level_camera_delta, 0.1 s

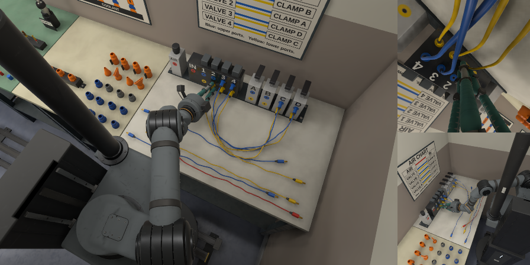R 7 928 634, 45 38 81, -18 93 -33, 15. Base. Camera 979, -4 91 41, 100 5 0

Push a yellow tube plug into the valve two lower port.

R500500498500500500514
